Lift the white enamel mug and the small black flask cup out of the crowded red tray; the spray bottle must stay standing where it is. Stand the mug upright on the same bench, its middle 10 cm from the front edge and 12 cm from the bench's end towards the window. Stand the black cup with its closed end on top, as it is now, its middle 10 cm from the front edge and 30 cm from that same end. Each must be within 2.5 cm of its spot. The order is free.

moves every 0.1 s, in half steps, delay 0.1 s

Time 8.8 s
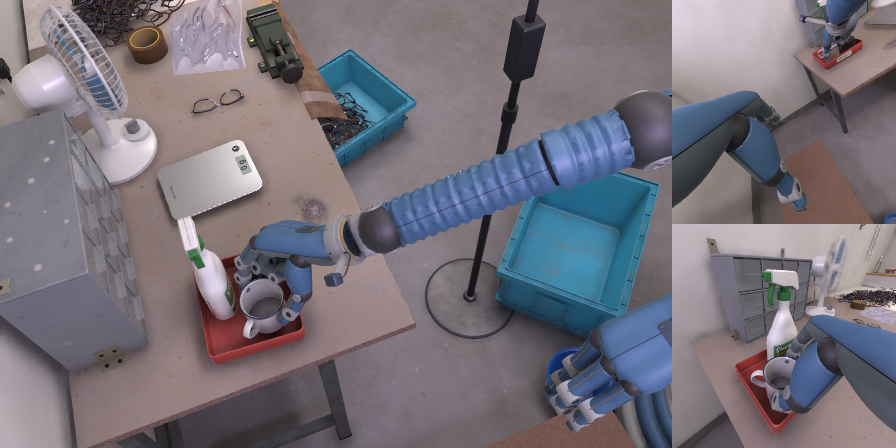C556 R442770385459586469424488564048t526523698i526625699m511570610r481565597e598676399 L586742334500600500594500534154t526517696i537333698m507332700r478331694e679616272

R506426499m500500495r500501496
R505440497
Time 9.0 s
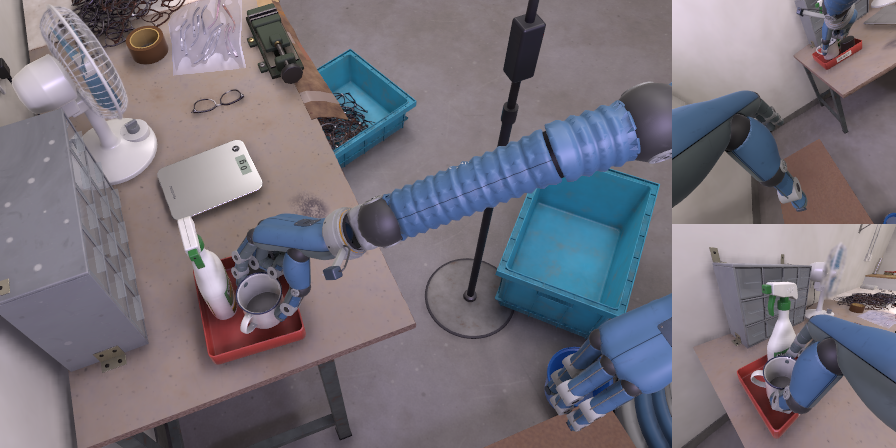C556 R442764385459586469425487564048t526523698i526625699m511570606r481566595e599672399 L586742334500600500594500534154t526517696i537333698m507332700r478331694e679616272

R505462497m500502497r500502497
hold
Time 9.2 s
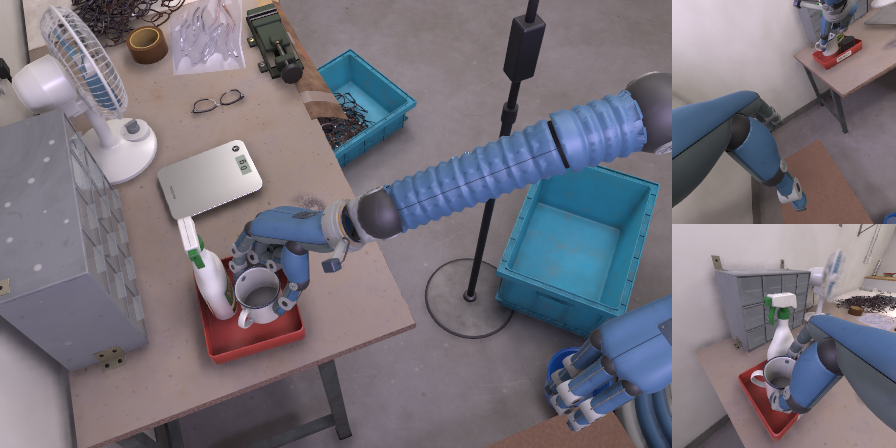C556 R442758385459586469424487564048t526523698i526625699m511570603r481567592e600669400 L586742334500600500594500534154t526517696i537333698m507332700r478331694e679616272

hold
hold
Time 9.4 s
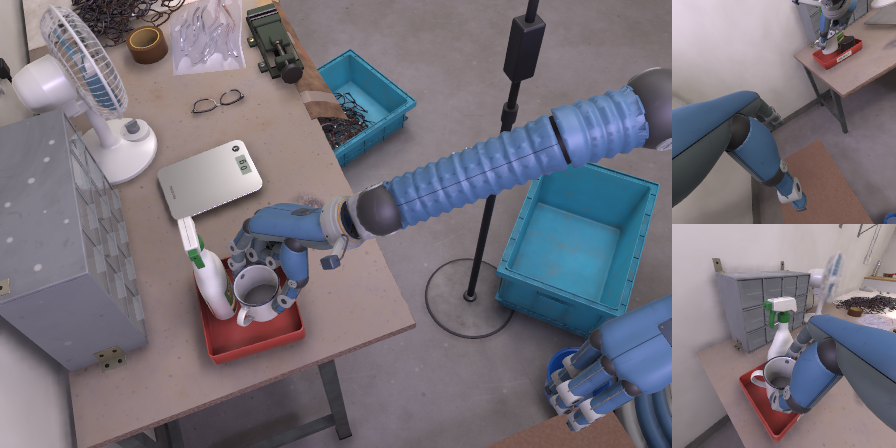C556 R442757385460586469424488564049t526523698i526625699m511571602r481568591e600668400 L586742334500600500594500534154t526517696i537333698m507332700r478331694e679616272

hold
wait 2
R508492498
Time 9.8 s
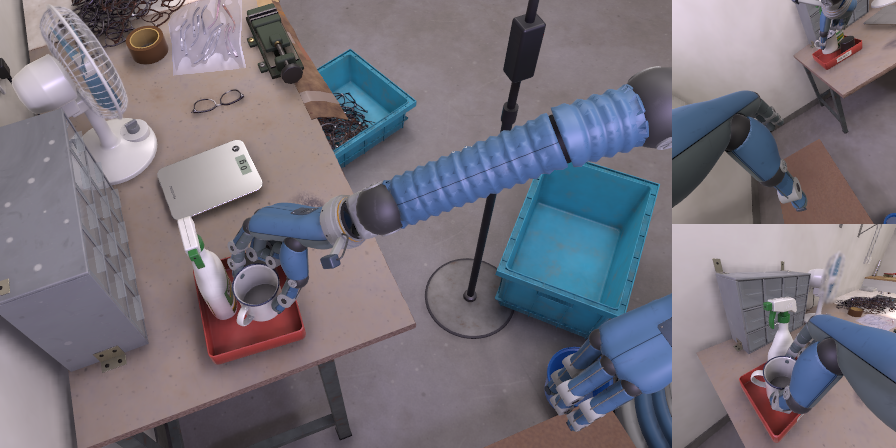C556 R442756385459586469424488564049t526523698i526625699m511572602r481568590e600667400 L586742334500600500594500534154t526517696i537333698m507332700r478331694e679616272

R510490498
hold
